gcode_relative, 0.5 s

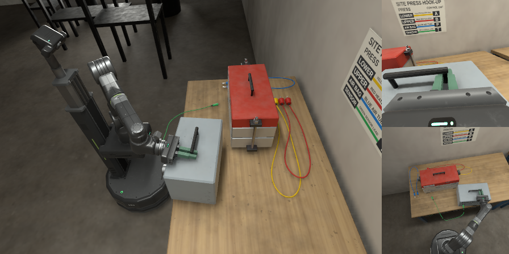R 566 -416 1068, 98 -12 -17, -12 -99 0, 10. Base. Camera 679 -933 1800, -14 67 -73, 99 9 -10

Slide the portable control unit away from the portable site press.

G91 G1 X3.2 Y14.3 Z-10.6 A0.0 B0.0 C0.0 S30.7
M100 (base) 0.0 -0.6 -0.2
